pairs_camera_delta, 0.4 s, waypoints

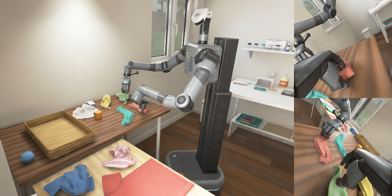R -175 -60 1647, -1 94 35, -16 34 -93, 40, tips 17 18 124, 26 76 124, 6 75 125, -15 75 121. L -30 93 1459, 2 81 59, -16 59 -79, 39, tips 17 -19 124, 26 -74 125, 6 -74 125, -15 -74 121. Base. Camera 1378, 2 -93 -36

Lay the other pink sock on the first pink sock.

R: position x=+0 y=+0 z=+0 rotation rx=+0.0 ry=+0.6 rz=+0.4 thumb thumb_x=+0 thumb_y=+0 thumb_z=+0 index index_x=+0 index_y=+0 index_z=+0 middle middle_x=+0 middle_y=+0 middle_z=+0 ring ring_x=+0 ring_y=+0 ring_z=+0 | L: position x=+0 y=+3 z=+2 grip=-1 thumb thumb_x=+0 thumb_y=+0 thumb_z=+0 index index_x=+0 index_y=+0 index_z=+0 middle middle_x=+0 middle_y=+1 middle_z=+0 ring ring_x=+0 ring_y=+0 ring_z=+0 | base forward=+0 left=+0 turn_left=+0.0
